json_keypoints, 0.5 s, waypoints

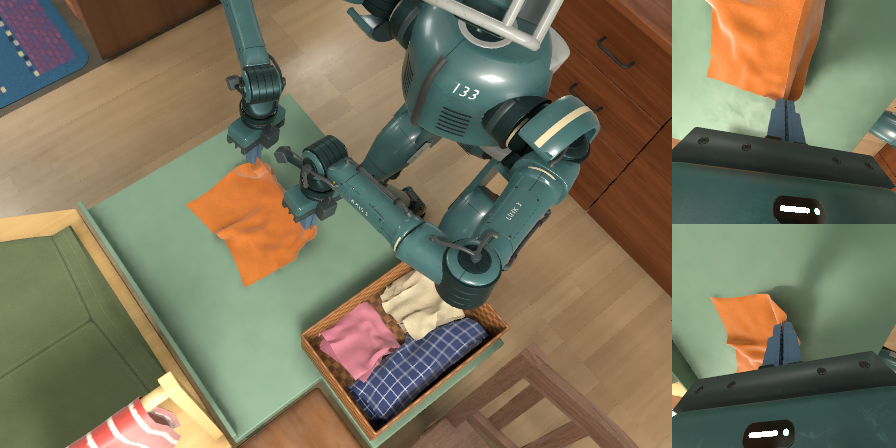R 422 -169 79, 17 0 -99, -97 -20 -16, 2. L 419 13 78, 16 -1 -99, -99 3 -16, 2. Base. Camera 734 437 1212, -28 -31 -91, -79 61 4
{"right": {"points": [401.9, -168.9, 196.9, 432.3, -166.4, 80.4, 411.1, -170.8, 76.8]}, "left": {"points": [399.6, 13.4, 196.8, 408.2, 12.8, 76.7, 429.6, 12.3, 80.1]}, "base": [0.0, 0.0, 0.000]}

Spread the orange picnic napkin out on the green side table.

{"right": {"points": [359.4, -168.7, 166.9, 388.7, -166.5, 50.1, 369.4, -170.6, 46.9]}, "left": {"points": [357.0, 13.6, 166.2, 366.2, 13.1, 46.2, 385.9, 12.6, 49.3]}}
